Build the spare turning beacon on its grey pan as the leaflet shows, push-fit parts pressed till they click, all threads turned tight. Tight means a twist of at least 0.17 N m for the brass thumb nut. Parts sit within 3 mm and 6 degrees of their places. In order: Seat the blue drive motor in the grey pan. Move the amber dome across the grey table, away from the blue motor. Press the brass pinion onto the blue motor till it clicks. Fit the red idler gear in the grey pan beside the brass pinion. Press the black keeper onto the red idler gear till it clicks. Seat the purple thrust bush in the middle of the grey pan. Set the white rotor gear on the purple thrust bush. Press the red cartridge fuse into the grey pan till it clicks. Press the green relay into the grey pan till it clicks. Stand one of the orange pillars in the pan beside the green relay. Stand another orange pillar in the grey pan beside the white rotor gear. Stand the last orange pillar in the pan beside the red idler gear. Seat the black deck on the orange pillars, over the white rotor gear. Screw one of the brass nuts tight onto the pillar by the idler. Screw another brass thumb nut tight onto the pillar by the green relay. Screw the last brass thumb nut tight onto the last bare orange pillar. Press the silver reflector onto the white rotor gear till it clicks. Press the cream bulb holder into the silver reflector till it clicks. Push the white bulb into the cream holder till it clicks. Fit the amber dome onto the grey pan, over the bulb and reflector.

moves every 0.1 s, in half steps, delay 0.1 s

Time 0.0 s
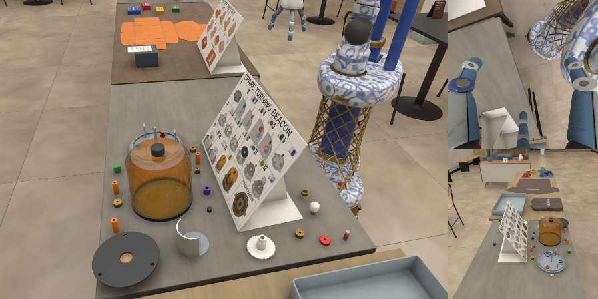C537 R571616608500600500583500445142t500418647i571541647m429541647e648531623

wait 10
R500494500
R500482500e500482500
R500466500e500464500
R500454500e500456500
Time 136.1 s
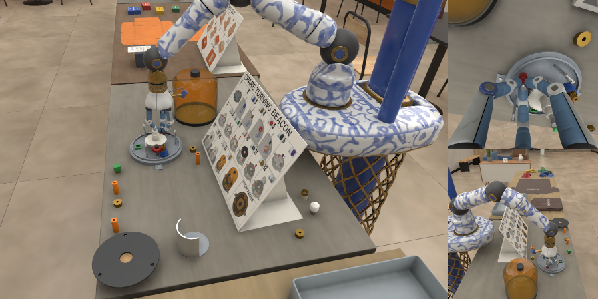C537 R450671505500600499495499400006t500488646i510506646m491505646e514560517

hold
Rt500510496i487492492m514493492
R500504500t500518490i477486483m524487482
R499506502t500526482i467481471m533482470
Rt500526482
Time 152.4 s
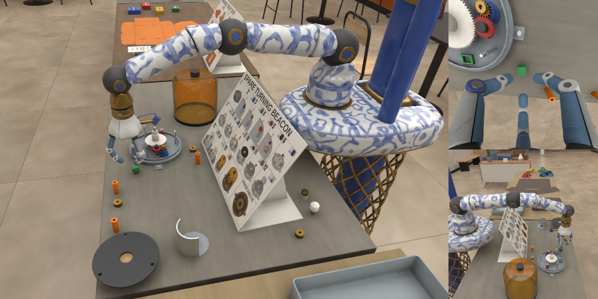C537 R433667457500600500482500402040t500472647i524514646m476514646e507583484

hold
hold
hold
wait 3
R500490500500502500500m499500500
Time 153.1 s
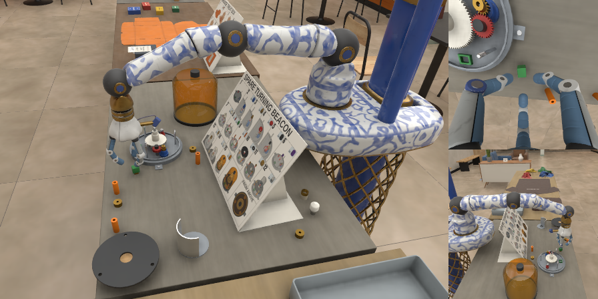C537 R433668457500600500482500402040t500472647i524514646m476514646e507584484

R499480502500508500500
R501474503500522500500
R502478505500540500500
R502486505500554500500
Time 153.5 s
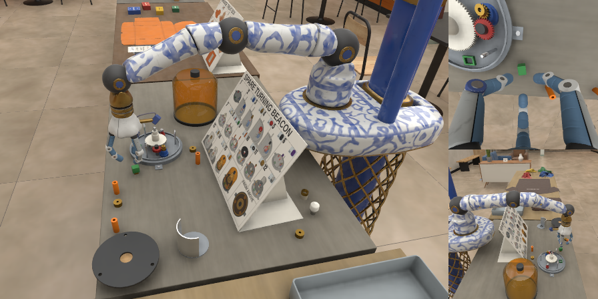C537 R433665457500600500474500403040t500472647i524514646m475514646e507581484

R502496507501562498500
R502500507501566498500
R502500507501566498500
R502498505500566500500
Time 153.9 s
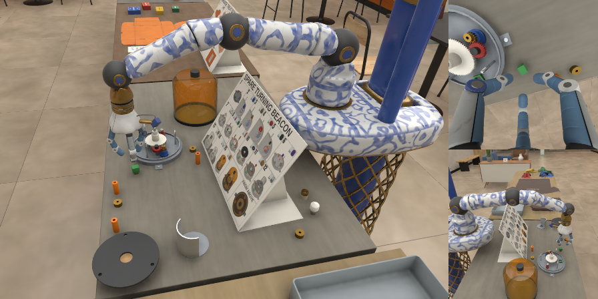C537 R434663459500600500435500424040t500472647i524514646m475514646e508579484

R502498505502566501500
R502498507502566501500
R502500507500566500500
R502502507500564500500
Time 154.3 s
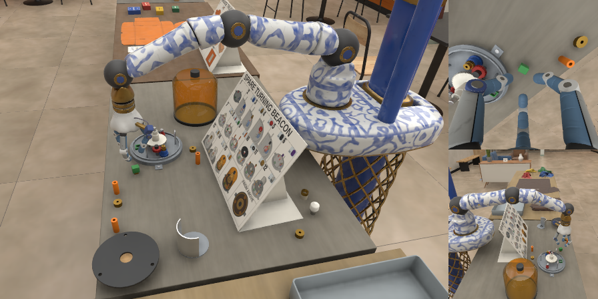C537 R434663460500600500407500464040t500472647i524514646m475514646e509577483

R502506505501558498500
R503516503501542498500
R501524503500528500500
R501520503
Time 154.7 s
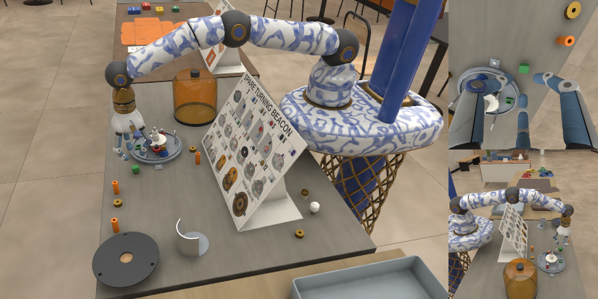C537 R435665461500600500400500505040t500472647i524514646m475514646e509577482

R500514500500504500500
R500506500
hold
hold
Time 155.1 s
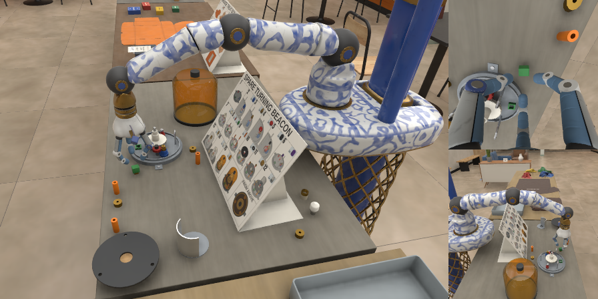C537 R435668461501600500401500511040t500472647i524514646m475514646e508579482

hold
hold
R500508500
R500518500499498502500
R500532500
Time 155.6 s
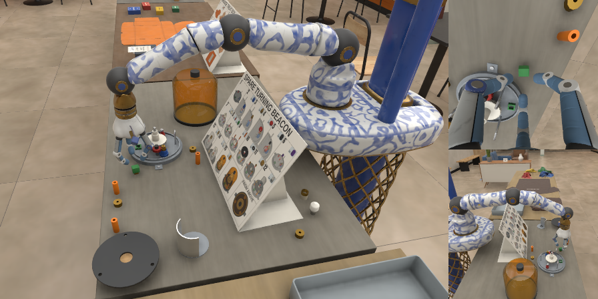C537 R434669461500600500401500511040t500472647i524514646m475514646e508579482

R500540500
R499536497
R499522497
R500510500
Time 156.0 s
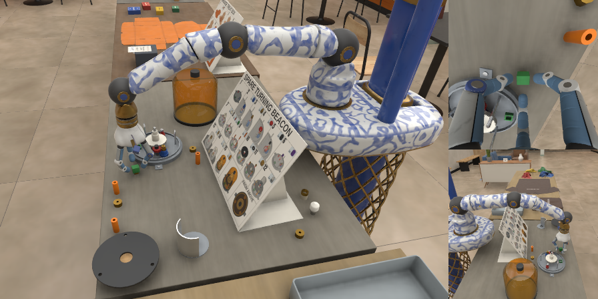C537 R434677461500600500401500510040t500472647i524514646m475514646e508584482

hold
hold
hold
R500500500500498500500t500505500i496498500m504498500
Rt500511500i491495500m509495500
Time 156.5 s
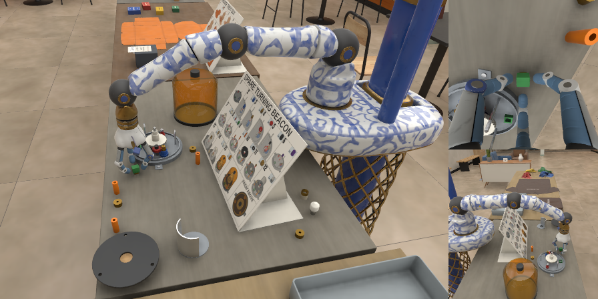C537 R434677461500600500401500510040t500472647i524514646m475514646e507585482

Rt500511500i490495500m510495500
Rt500502499i497498499m503498499
R502500501500498500500t500505497i492495496m507496496
Rt500510494i487491492m511494493
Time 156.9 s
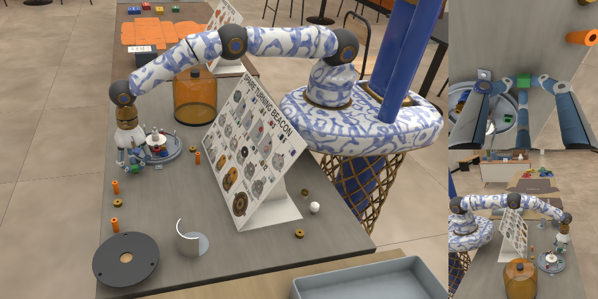C537 R434677461500600500400500509023t500480646i518511646m484509646e507585482

Rt500512494i486490492m513493493
R498498499500498500500t500512495i489489493m509495496
Ri491488494m504498499
Ri491487494m502499499
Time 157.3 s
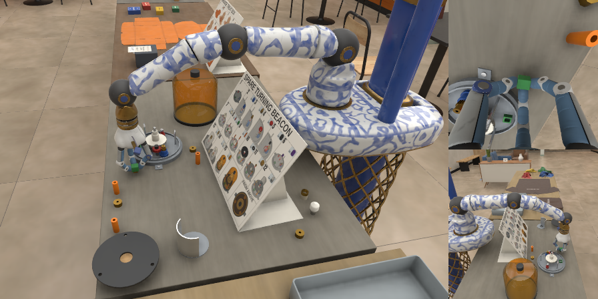C537 R434677461500600500400500508013t500482645i513512645m493504641e507585482

R502500501500498500500t500509496i494488495m500499500
R502498501t500507497i496489497m498501501
R500490500500502500500i496488497
R499476502500504500500i496488496
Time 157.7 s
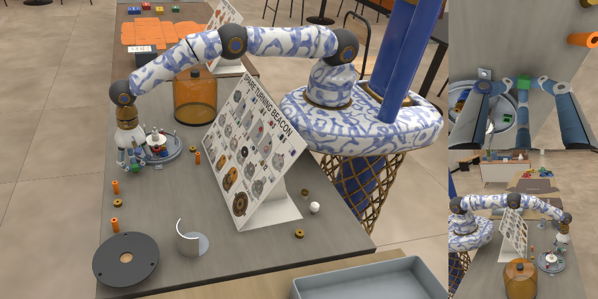C537 R434677461500600500400500507014t500482646i515511646m492504641e507585482

R498456510500492500500i494489495m501500500
R497442518500474500500
R495446530498454499500i492489494m501499499
R493456540498440499500t500509496i491488494m502499499
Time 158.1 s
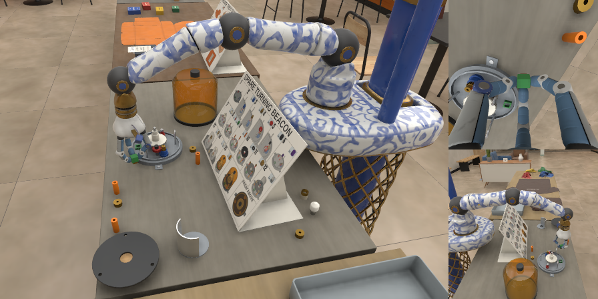C537 R434667464499600500400499495014t500482646i517510646m493505641e508579483

R492468544500436500500t500510496i490488493m503498498
R493472542500434500500t500511495i489487492m503498498
R495476543500432500500
R492476544500434500500
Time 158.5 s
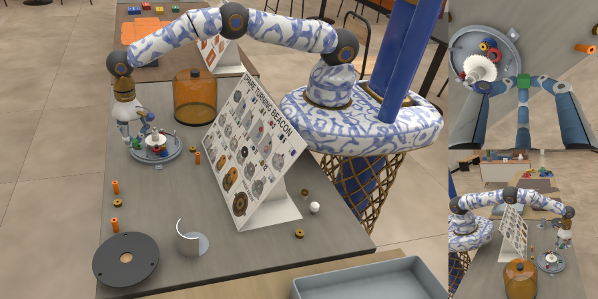C537 R432661473500600499414500449013t500482646i516510646m494503640e508574490

R492482544500434500500
R492494544500434500500
R493514540500438500500
R496534535500446500500
